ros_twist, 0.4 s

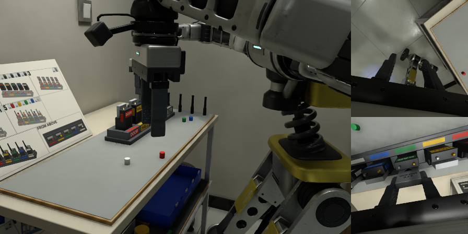R 452 -331 956, 0 0 -100, 34 94 0, 44. L 350 335 1039, 0 0 -100, 33 -94 0, 54. Base. Camera 312 781 1180, 0 -96 -28, -100 -2 4

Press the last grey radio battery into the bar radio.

right_twist: {linear: {x: 0.001, y: -0.001, z: -0.024}, angular: {x: 0.00, y: 0.00, z: 0.00}}
right_gripper: {position: 0.034}
left_twist: {linear: {x: 0.000, y: 0.000, z: 0.000}, angular: {x: 0.00, y: 0.00, z: 0.00}}
left_gripper: {position: 0.054}
cmd_vel: {linear: {x: 0.000, y: 0.000}, angular: {z: 0.000}}
